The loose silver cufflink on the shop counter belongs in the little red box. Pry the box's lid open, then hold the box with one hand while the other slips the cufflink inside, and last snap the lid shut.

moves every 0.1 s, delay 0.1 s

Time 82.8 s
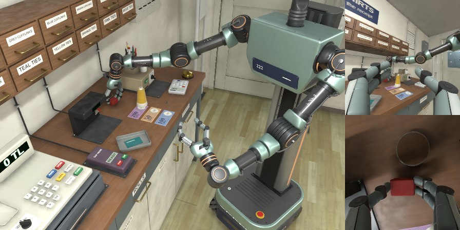C537 R418717581478598505558509581045t500469645i512530647m488531647e510656587 L517679477458460581589497545053t500535646i512466646m488466646e609683468

R509485495504488503500
R513481492504484503500 L502499500499500500500
R517477489503482504500 L502499500
R520474485502481504500
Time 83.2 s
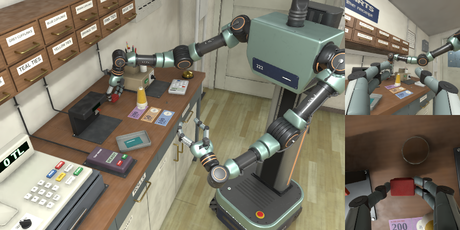C537 R421711579474596506543506590045t500469645i512530647m488531647e514662593 L517679477458461582589497545053t500535646i512466646m488466646e609683468

R524470480500481504500
R528468476499481503500
R534465470496481503500
R538464465494481502500
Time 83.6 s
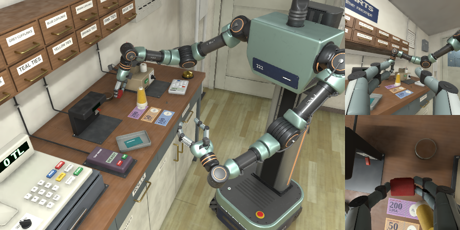C537 R431699571467594499516507598045t500469645i512530647m488531647e520666603 L517679477458461582589497545053t500535646i512466646m488466646e609683468

R541465463492482500500
R542468461490485498500
R543471459488487497500
R543474458486488495500
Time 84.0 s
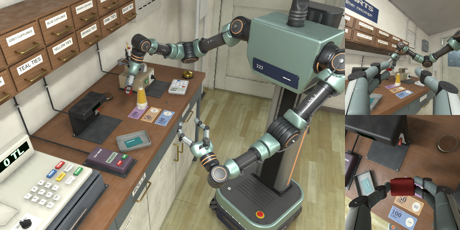C537 R448685555468593481490517598045t500469645i512530647m488531647e522664612 L517679477458461582589497545053t500535646i512466646m488466646e609683468

R543478458486490493500
R543480457486491492500
R544483456485491491500
R545486455485492490500
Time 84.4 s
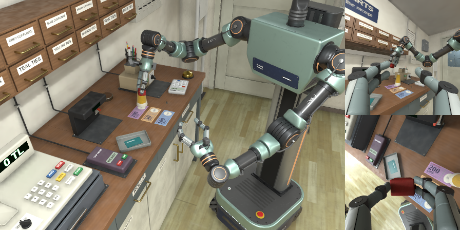C537 R466676537481589459478537590045t500469645i512530647m488531647e523664612 L517679477458461582589497545053t500535646i512466646m488466646e609683468

R546489454486492490500
R544492454487492491500
R544495453488492492500
R544497452488492493500
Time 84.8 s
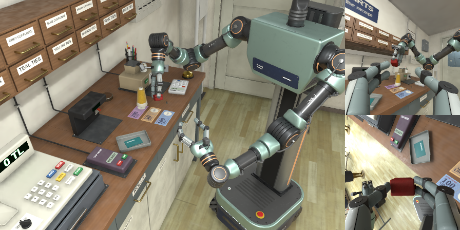C537 R486672517499581441474557578045t500469645i512530647m488531647e525672603 L517679477458461582589497545053t500535646i512466646m488466646e609683468

R541499455490492495500
R538502457492493496500
R532504460494496498500
R527506463495498499500
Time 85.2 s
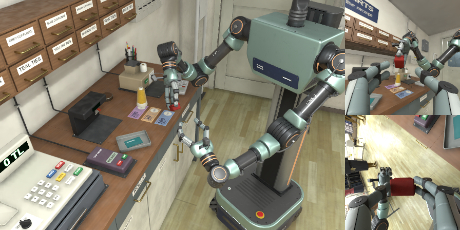C537 R504672497513571430472570566045t500469645i512530647m488531647e534685582 L517679477458461582589497545053t500535646i512466646m488466646e609683468

R520508469497499499500
R515508475
R510506483
R506503490
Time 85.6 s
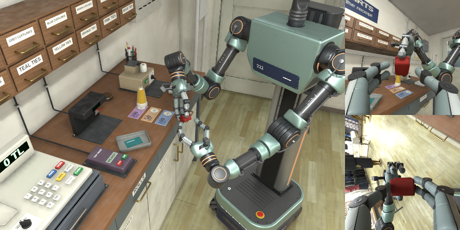C537 R513675483515567427471573562045t500469645i512530647m488531647e547691564 L517679476458461582589497545053t500535646i512466646m488466646e609683468

R503501496
hold
hold
hold
hold
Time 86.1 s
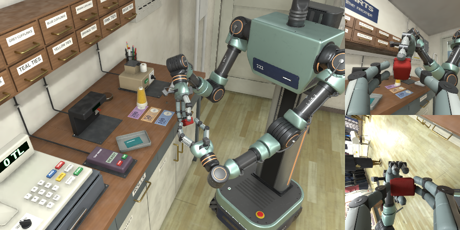C537 R514676481515567427471573562045t500469645i512530647m488531647e550691560 L517679477458461582589497545053t500535646i512466646m488466646e609683468

R501499500
R501500500
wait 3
L500500500t500495500i500505500m500505500
L500500499500501499500
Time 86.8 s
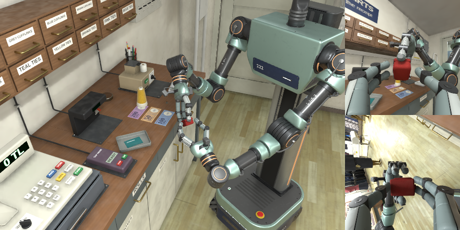C537 R514676481515567427472573562045t500469645i512530647m488531647e550691560 L517679477458461582589497545053t500535646i512466646m488466646e609683468

Lt500495500i500505500m500505500
L501499500499500500500t500495500i500505500m500505500
Lt500495500i500505500m500505500
Lt500495500i500505500m500505500
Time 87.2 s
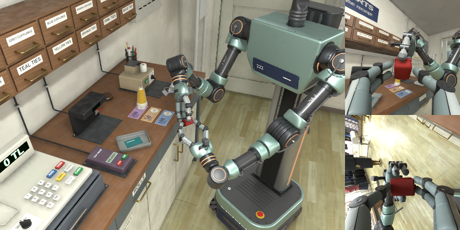C537 R514676481515567427472573562045t500469645i512530647m488531647e550691560 L517679476458462582590497544042t500530646i512471647m488471647e608682467

Lt500495500i500505500m500505500
Lt500495500i500505500m500505500
Lt500500499i500505500m500505500
Lt500493498i500504499m500504499
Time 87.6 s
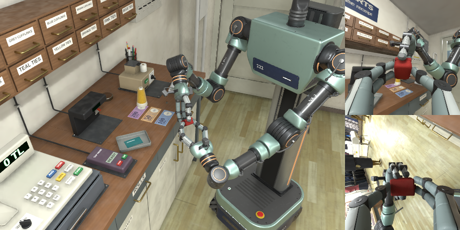C537 R514676481515567427472573562045t500469645i512530647m488531647e550691560 L517679476458462583590497544032t500525646i512476647m488476647e608682467

Lt500486495i500508497m500508497
Lt500480493i500512496m500512496
Lt500482494
Lt500482494i500513496m500513496
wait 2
R501498501t500508498i500493499m500493499
Rt500500499i500499500m500499500 L502498500
